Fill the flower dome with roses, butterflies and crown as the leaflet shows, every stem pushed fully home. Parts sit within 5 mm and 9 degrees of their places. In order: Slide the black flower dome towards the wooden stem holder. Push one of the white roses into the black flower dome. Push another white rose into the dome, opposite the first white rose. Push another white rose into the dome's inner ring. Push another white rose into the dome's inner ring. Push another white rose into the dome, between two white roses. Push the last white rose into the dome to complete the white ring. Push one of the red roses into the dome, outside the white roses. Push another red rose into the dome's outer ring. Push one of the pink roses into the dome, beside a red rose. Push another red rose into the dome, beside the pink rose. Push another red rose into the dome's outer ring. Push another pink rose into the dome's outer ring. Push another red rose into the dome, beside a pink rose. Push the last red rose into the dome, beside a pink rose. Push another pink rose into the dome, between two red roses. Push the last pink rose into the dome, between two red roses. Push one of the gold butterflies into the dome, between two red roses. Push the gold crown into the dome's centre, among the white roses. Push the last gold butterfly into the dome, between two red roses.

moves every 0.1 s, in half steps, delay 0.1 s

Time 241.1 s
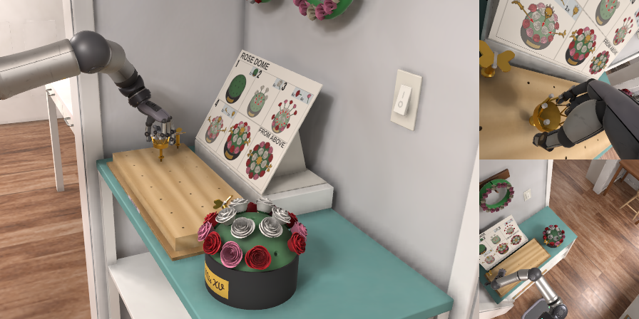C523 R449639611499600500595501467036t513504605i513570605m505537562r491534556e420565549

Rt500503500i500495500
Rt500503500
Rt500503500i500495500
Rt500503500i500495500
Rt500503500i500495500
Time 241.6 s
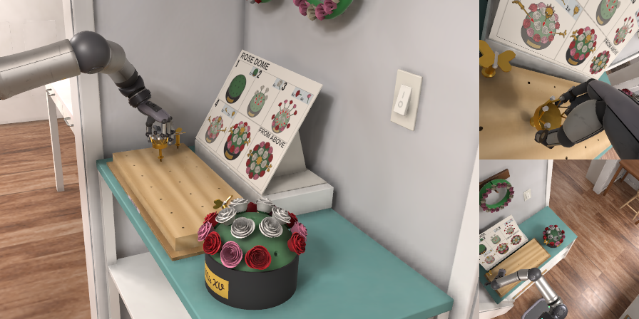C523 R449639611499600500595501467030t513508605i513565606m505537562r491534556e420565549

Ri500497500
R497496499t500508499i500492498m500500498r500500498
R497486499t501513499i501487497m500500497
R498472501r500500497e500490494
R498450501t501514498i502486497m500500497e498482490
R498432501r500500498e495472489
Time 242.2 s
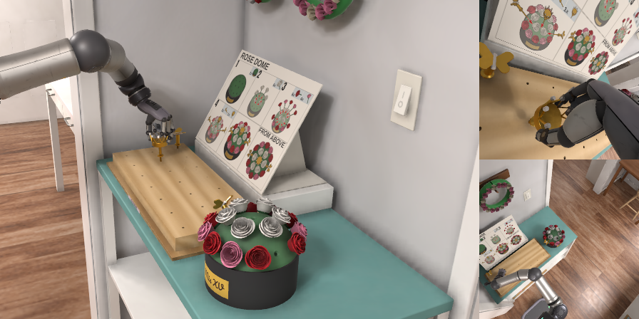C523 R449637611499600500595501467028t513509605i513563605m505537560r491534553e420564549

R498420501m500500497r500500498e492464486
R496420502e492466490
R497444499t500513499m500500497r500500498
hold
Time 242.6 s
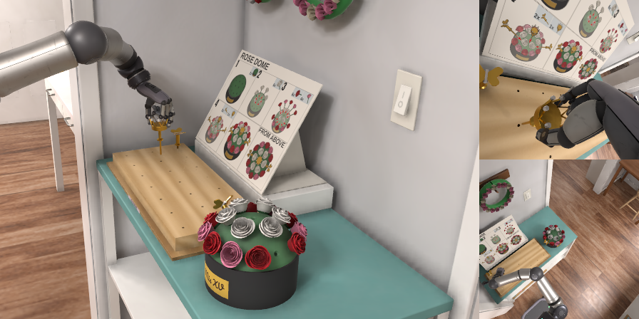C523 R449625611500600500595500467027t513510604i513563605m505537557r491534551e419559546

Rm500500498r500501498
R498498501
Rt501514499m500501498r500501498
hold
R498498501
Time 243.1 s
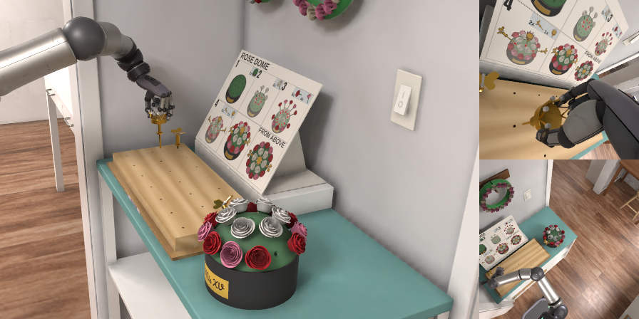C523 R449621611499600500595501467028t512509604i513562605m505537553r491535548e418557546

R501484497
R504456490r500501499
R514434466500498500500
R530426430500496500500e503468423
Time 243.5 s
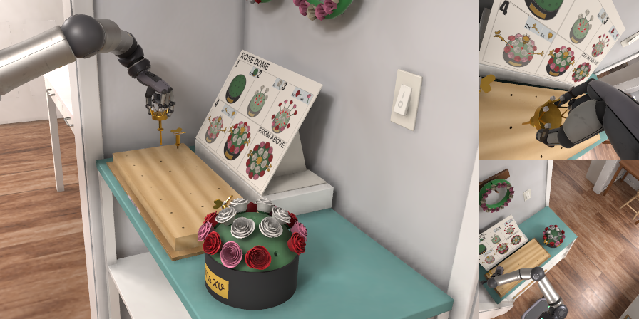C523 R450618611500600500595500467028t512509604i513562605m505538553r491535547e418556545

R549432396500496500500e508476393
R559442375500496500500e504484377
R563454367e498492373
R562462365500496500500e493502376
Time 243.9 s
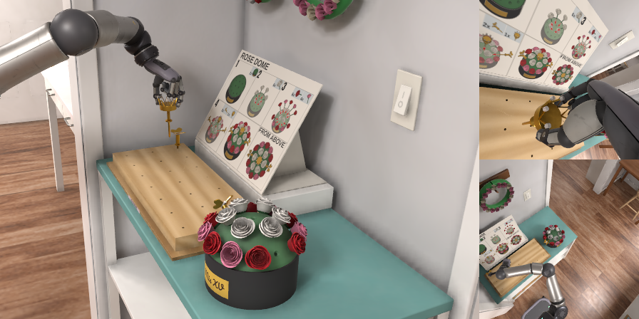C523 R459605591500600500595501470028t512509604i513562605m505538553r491536547e418551528

R564466364e487510382
R564470364e482516391
R565474362500498500500e479524401
R566474363501496502500e476526408
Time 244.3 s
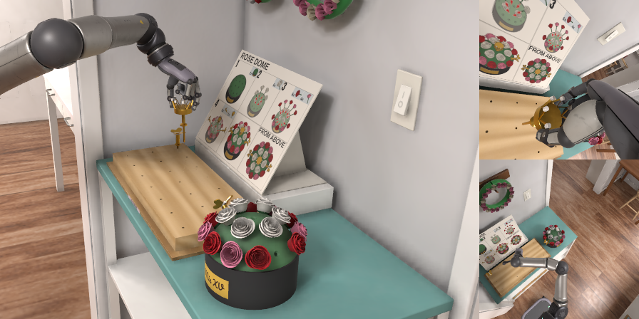C523 R471599566499600501596501472028t512509604i513562605m505538553r491536547e416552506

R565476362e473530418
R566476363500496500500e474528431
R566478363e476530441
R566480363e481528454
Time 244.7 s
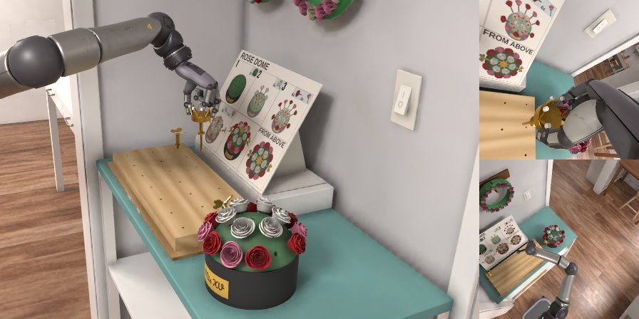C523 R483595541498600502597502474028t512509604i513562605m505538553r491536547e412557491

R565482362498498501500
R565484362500496500500
R565488362500496500500
R565492362499496498500
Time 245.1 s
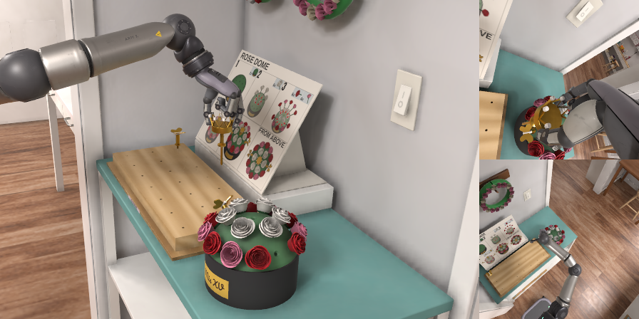C523 R495593516498600502597503476028t512509604i513562605m505538553r491536547e409562484

R566502363
R563516369499496498500
R552536393
R533556433499496498500
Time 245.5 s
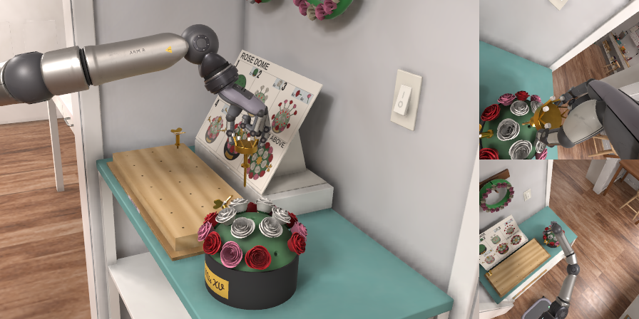C523 R506593494498600502597503478028t512509604i513562605m505538553r491536547e411563486

R515554468
R504532490
R499510498
hold
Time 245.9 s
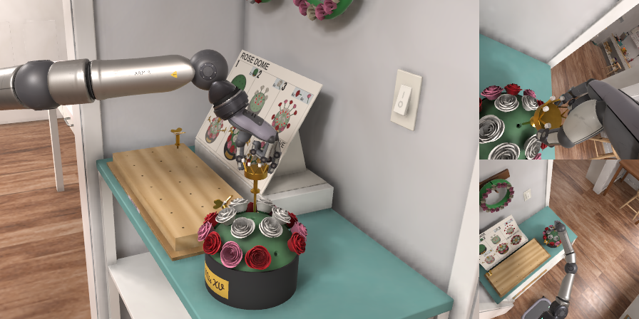C523 R511602484498600502598502480028t512509604i513562605m505538553r491536547e414567488

hold
hold
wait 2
R495498504
hold
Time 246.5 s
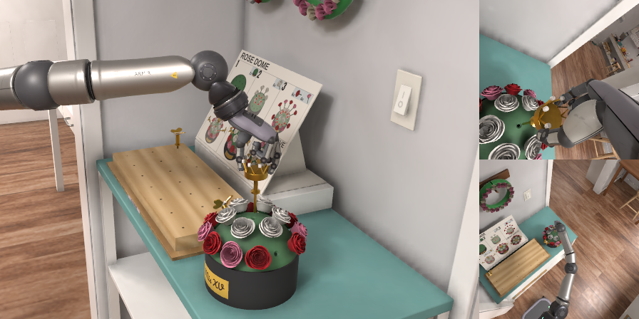C523 R511603484498600502598502479028t512509604i513562605m505538553r491536547e414567488

Rt502514499
hold
hold
R497500503498500501500
